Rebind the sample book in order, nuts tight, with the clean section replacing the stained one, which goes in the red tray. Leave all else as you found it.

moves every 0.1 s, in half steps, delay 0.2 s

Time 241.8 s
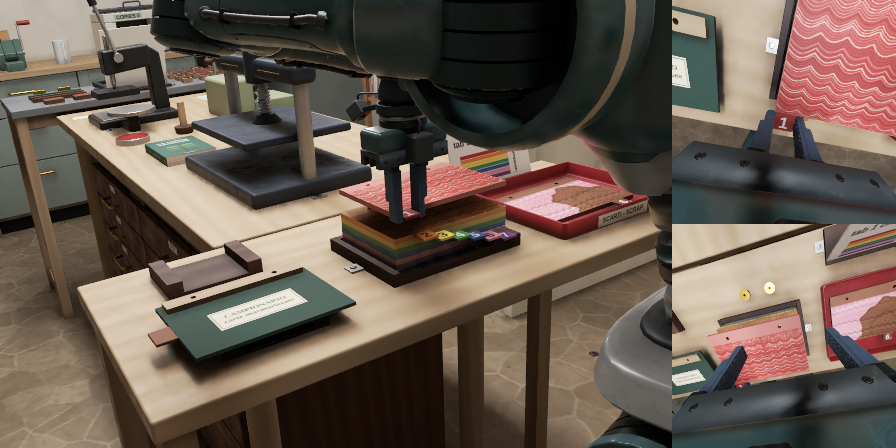C520 R533556524499600501587500549110e608496520 L518582470500600499587500549026e466505420

L500510500
L500510500
L500510500
L500510500
L500510502
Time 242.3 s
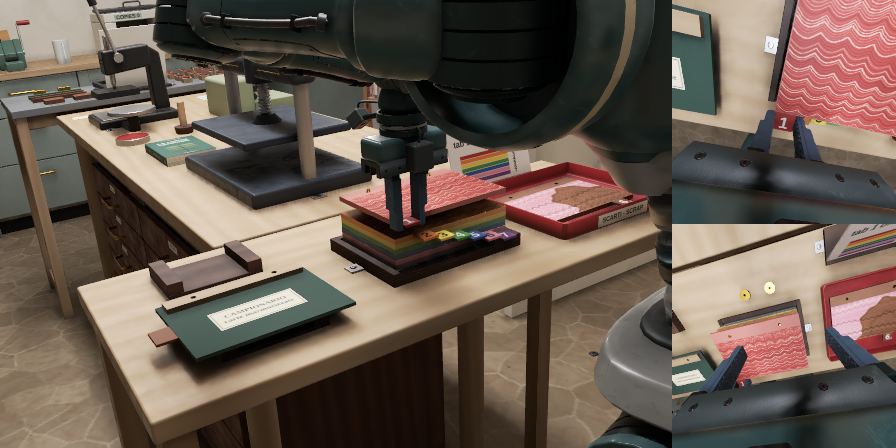C520 R533556524499600501587500549110e608496520 L518585470501600499587500549026e466507421

L500508502
L500508500
L502510500
L502510500
L500510500
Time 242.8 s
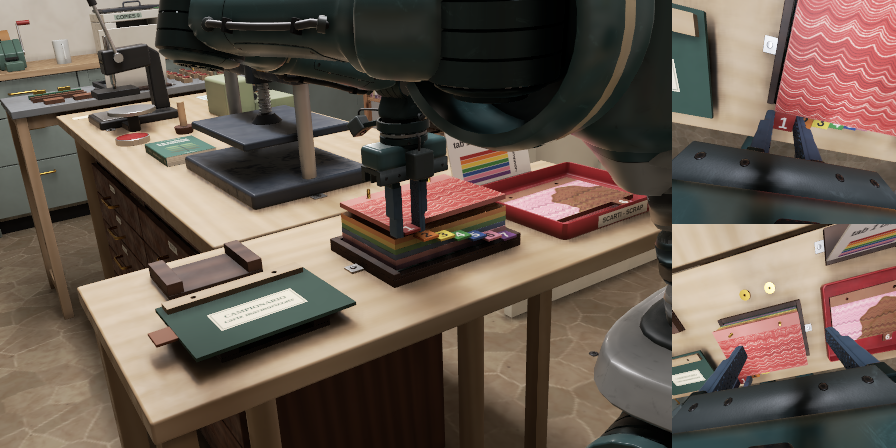C520 R533556524499600501587500549110e608496520 L518588470500600500587500549026e467508421

L500510500
L500510500
L500498500
hold
hold
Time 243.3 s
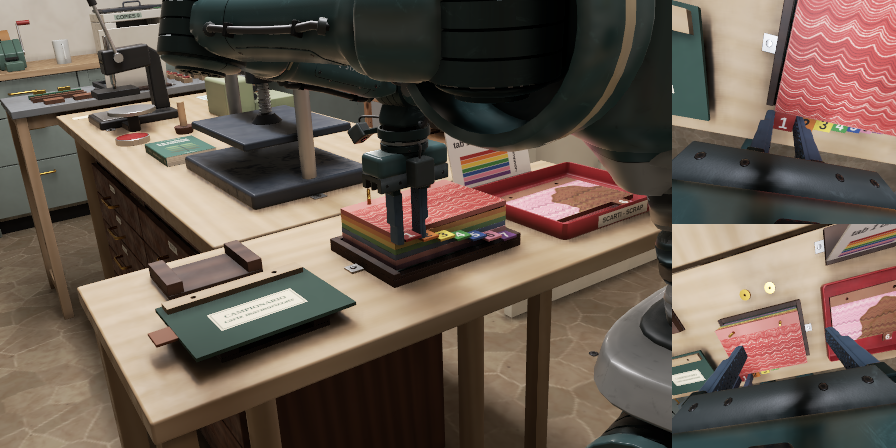C520 R533556524499600501587500549110e608496520 L518590470501600500587500549026e467510421

hold
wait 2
L500500502502500500514
hold
hold
L500500500500500500500
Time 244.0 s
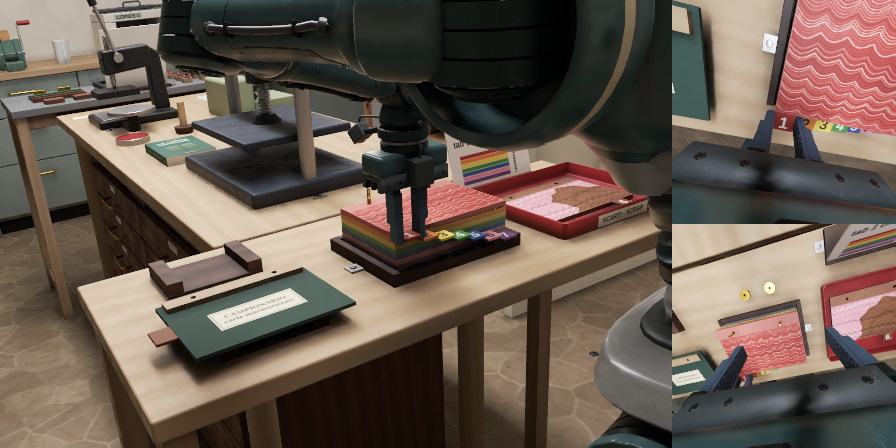C520 R533556524499600501587500549110e608496520 L518590470500600500587500549031e467510421

hold
L498490498
L494474497500496500510
L470468486500482500500
L437472468500464500500
L409486454500448500500
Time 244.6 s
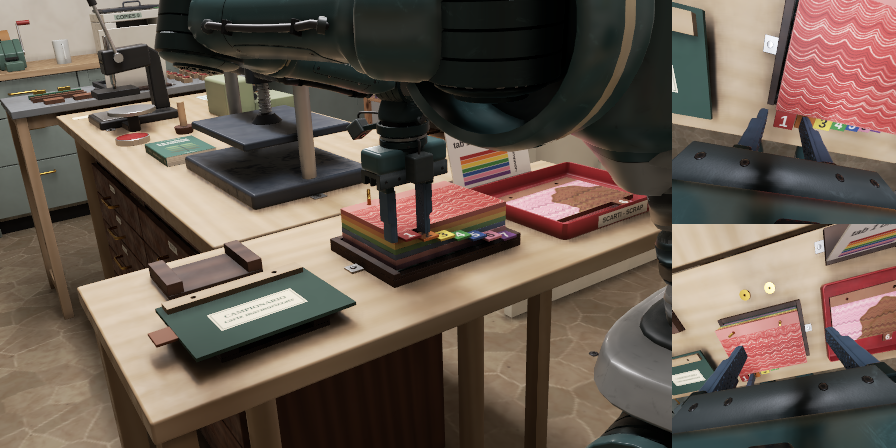C520 R533556524499600501587500549110e608496520 L518588470500600500587500550049e466509421

L398502450500442500500
L398512450498440500500
L398512450498440500500
L398512448500440500500e469498411
L398512448500440500500
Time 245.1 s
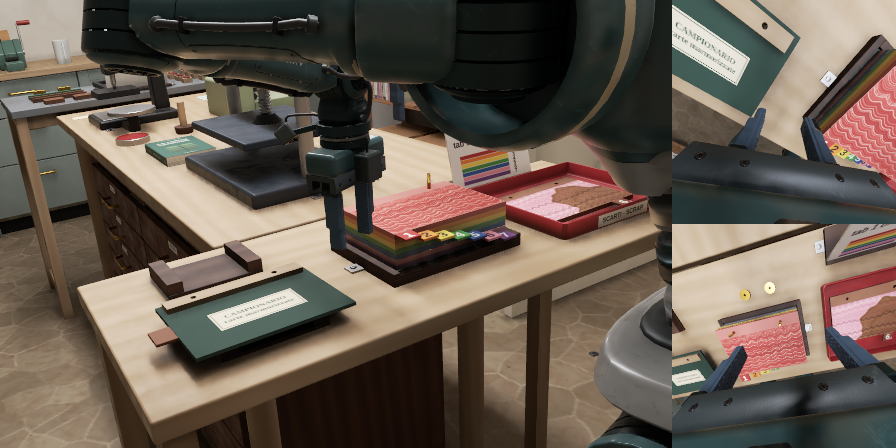C520 R533556524499600501587500549110e608496520 L496585459501600500557500582050e454506401

L398510450500440500500
L396512448498440500500
L398512448498442500500
L398512448498440502500
L400512449500440502500e500504443
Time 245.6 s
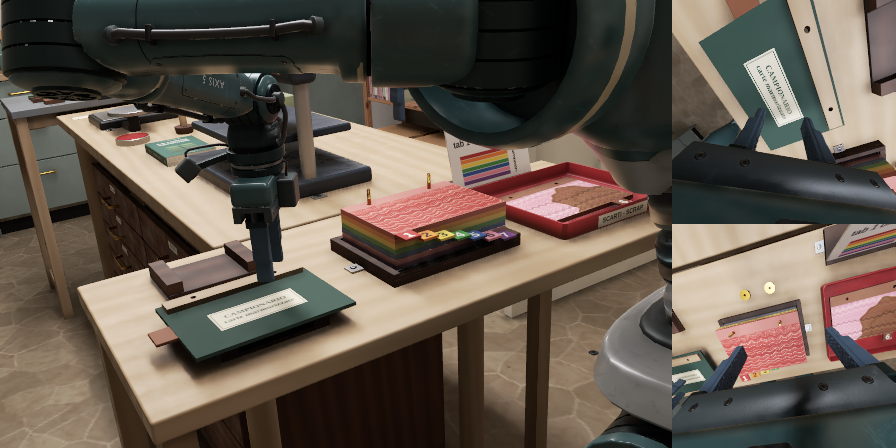C520 R533556524499600501587500549110e608496520 L470588446501600500506500600050e448507378

L402512451500442500500e501502451
L418508459500452500500
L439506470500466500500
L468504484500482502500
L487500494500492502500
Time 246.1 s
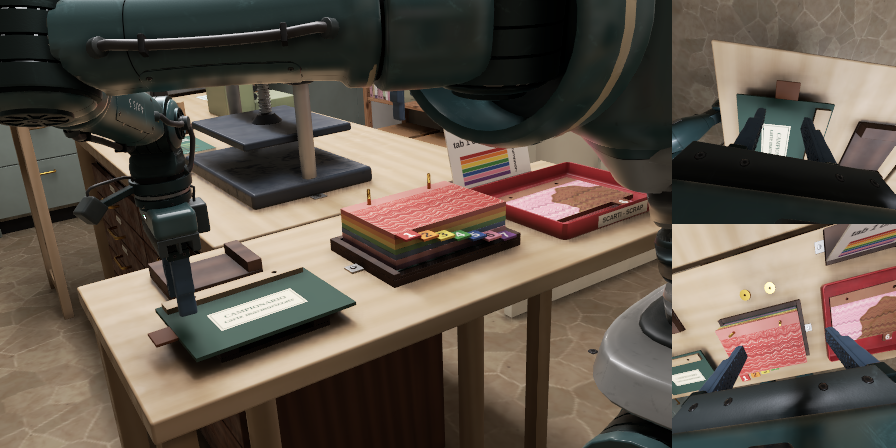C520 R533556524499600501587500549110e608496520 L445591433501600500456500590050e448508363

hold
hold
hold
L500512502
L498526500
L498536498
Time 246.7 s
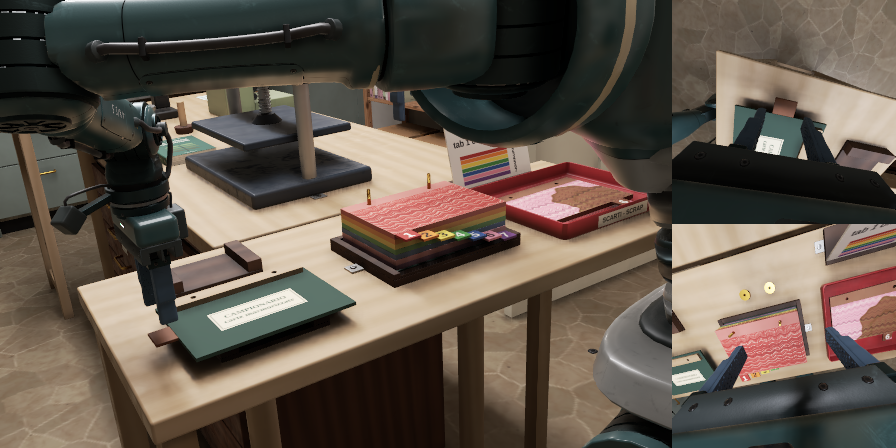C520 R533556524499600501587500549110e608496520 L441591431501600500448500586050e449509361

L498540498
L498534500
L500526500
L500514500
hold
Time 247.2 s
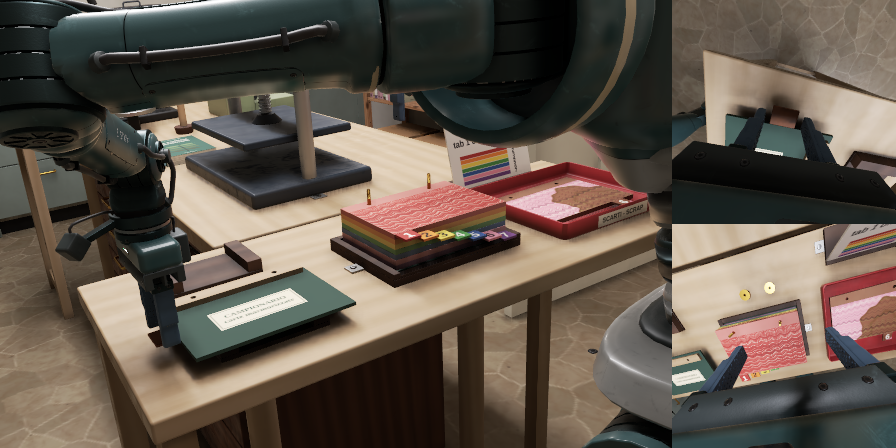C520 R533556524499600501587500549110e608496520 L440599431501600500448500586050e448512364

hold
L500500500500500500460
L500500500500500500460
L500500500500500500460
L500500500500500500462
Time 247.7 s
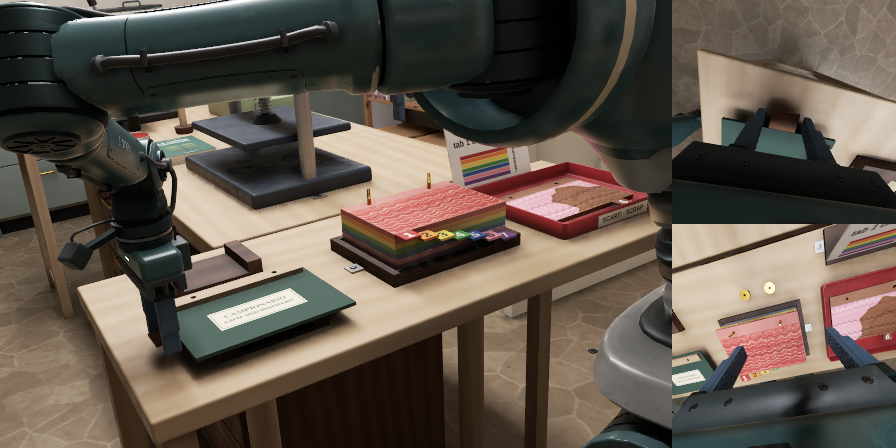C520 R533556524499600501587500549110e608496520 L440601431501600500448500586047e448513364

hold
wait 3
L500488500
L500476500
L500458502
L500446502
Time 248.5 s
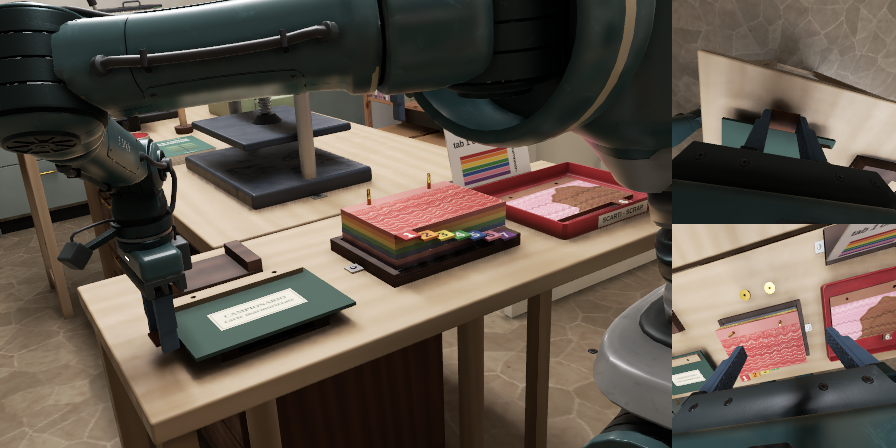C520 R533556524499600501587500549110e608496520 L440601431500600500448500586035e448513364

L500438502
L504442501e503476490
L511446509e501474496
L521450517
L530462528500500498500
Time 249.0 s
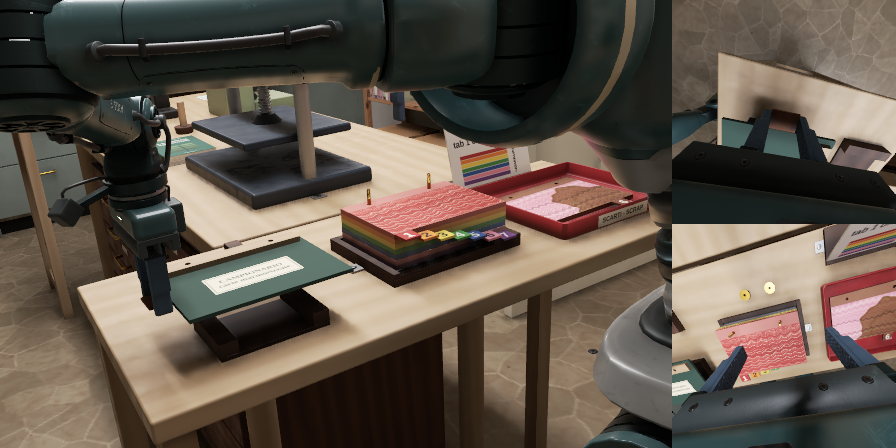C520 R533556524499600501587500549110e608496520 L440588431500600500448500586035e449508361

L537476535
L542490539
L544496540
L546498540502502498500
L546498538
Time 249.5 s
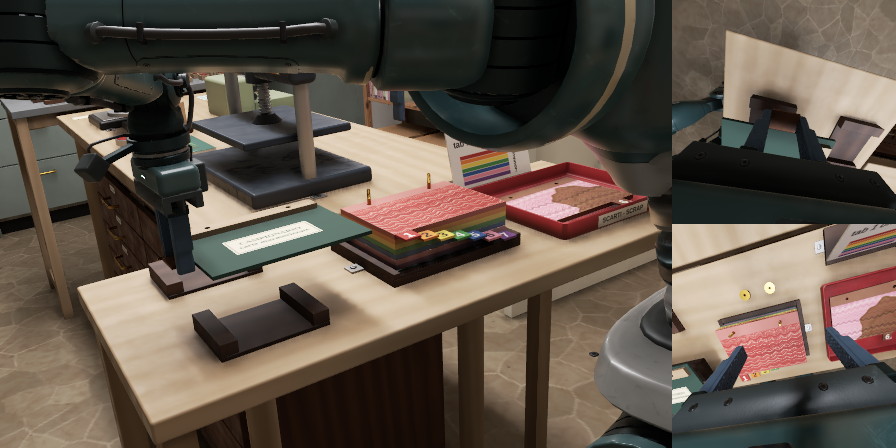C520 R533556524499600501587500549110e608496520 L448579438500600499448501586035e448504366

L544498538
L544498540
L544496540
L544496538e506492546
L544498538
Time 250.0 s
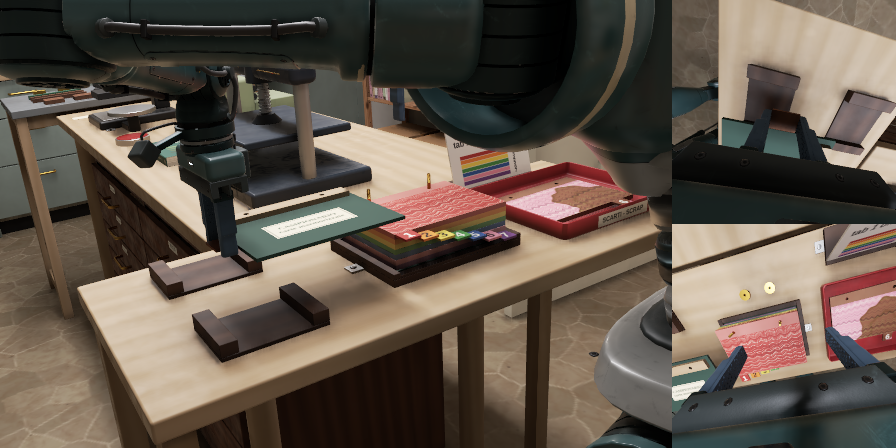C520 R533556524499600501587500549110e608496520 L459579448501600499449501586035e448504377

L544498540
L544498540
L544498538502502498500
L544498538
L544498538
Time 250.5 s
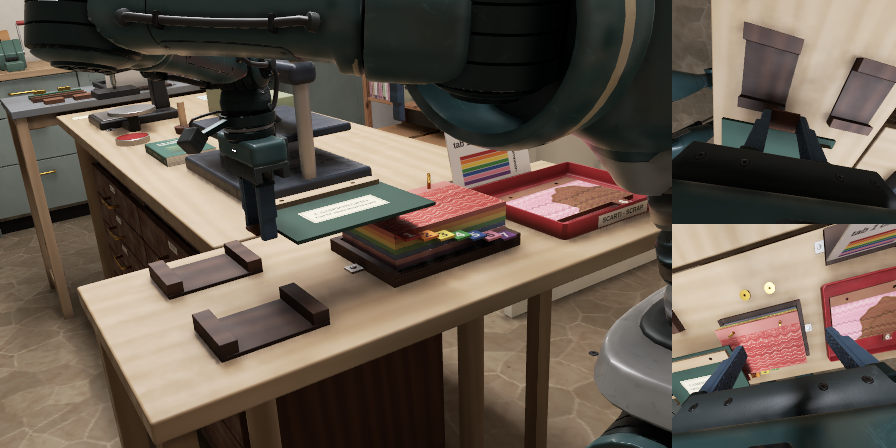C520 R533556524499600501587500549110e608496520 L471579459500600499449501586035e451503389

L544496538
L544496538
L546498540
L544498538
L544498538
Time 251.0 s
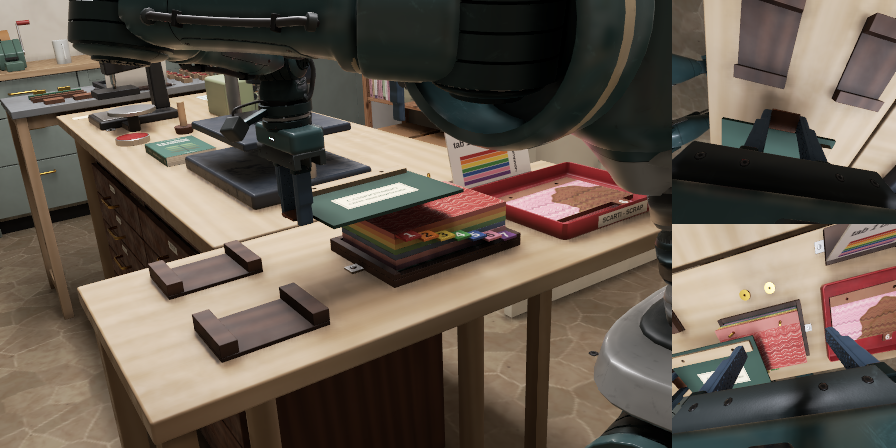C520 R533556524499600501587500549110e608496520 L482578468501600499450501586035e455504401

L544498538
L546498538e528496544
L544498538
L537502535502502500500
L532508528
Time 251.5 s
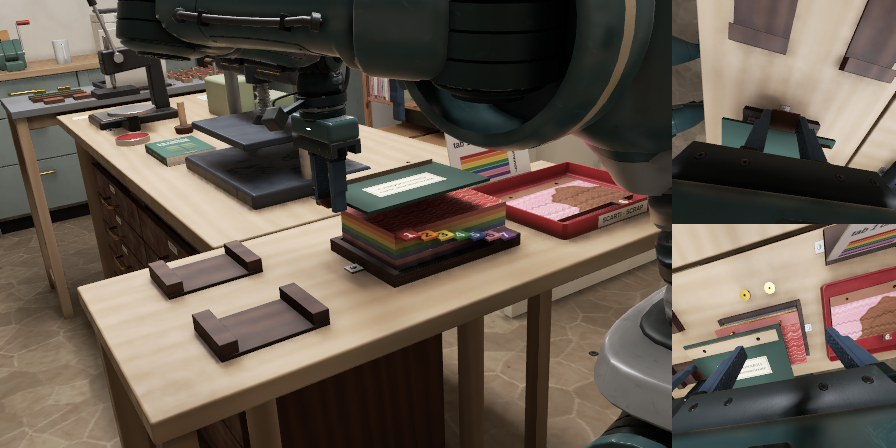C520 R533556524499600501587500549110e608496520 L493578479501600499450501586035e461504414

L523512519
L514512512502500498500
L507508505
hold
hold
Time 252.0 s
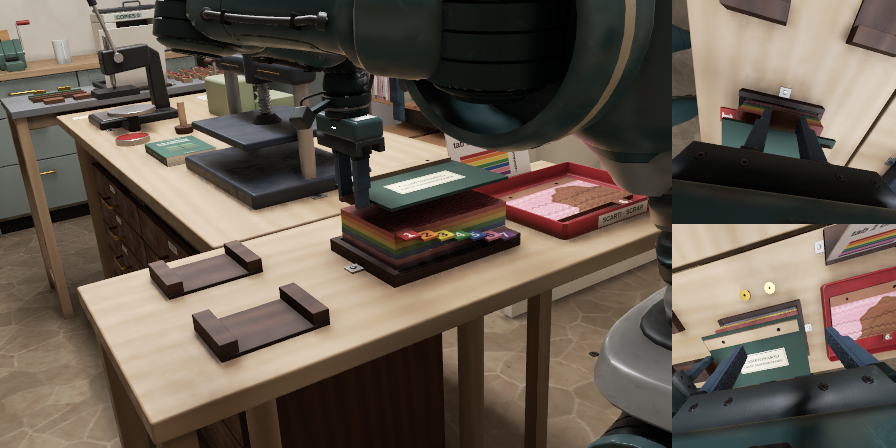C520 R533556524499600501587500549110e608496520 L501580485500600500450500587035e467506421

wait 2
L500498502
hold
L502502502
L502506500
L500510500
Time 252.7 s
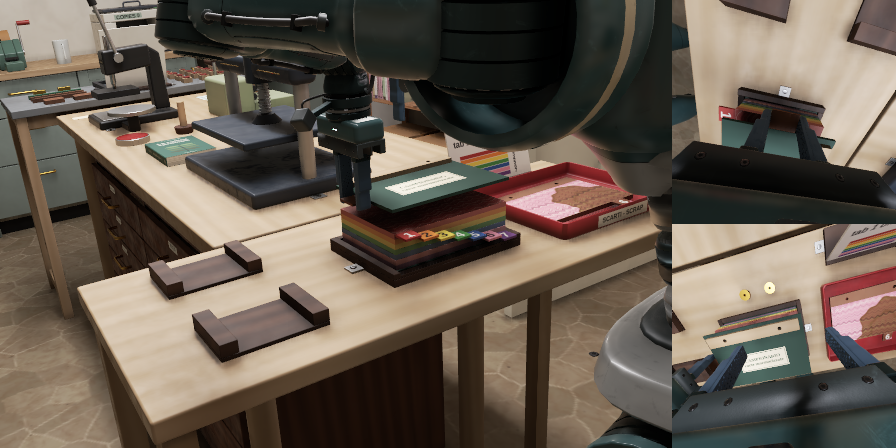C520 R533556524499600501587500549110e608496520 L501581485501600500450500587035e467506421

L500510500
L500510500
L500510500
L500510500
L500510502
